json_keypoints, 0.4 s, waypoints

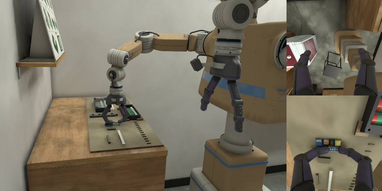R 454 -272 16, 0 0 -100, -100 -6 0, 22, tips 0 -21 130, 0 18 130. L 279 254 233, 0 0 -100, 0 -100 0, 126, tips 0 75 146, 0 -74 147. Base. Camera 611 721 413, -27 -93 -25, -96 26 4
{"right": {"points": [453.9, -271.7, 135.5, 475.1, -270.8, 15.6, 433.4, -273.4, 15.5], "thumb": [0.0, -20.6, 130.2], "index": [0.0, 17.7, 130.5]}, "left": {"points": [278.7, 254.0, 353.0, 278.6, 181.0, 232.9, 278.5, 327.1, 233.1], "thumb": [0.0, 74.6, 146.0], "index": [0.0, -74.1, 146.5]}, "base": [0.0, 0.0, 0.000]}

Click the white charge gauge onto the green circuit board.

{"right": {"points": [451.6, -272.5, 125.5, 467.8, -271.3, 5.8, 440.7, -272.9, 5.2], "thumb": [0.0, -7.0, 122.3], "index": [0.0, -3.1, 118.6]}, "left": {"points": [279.6, 254.0, 353.1, 279.5, 181.1, 233.0, 279.4, 327.2, 233.3]}, "base": [0.0, 0.2, -0.001]}
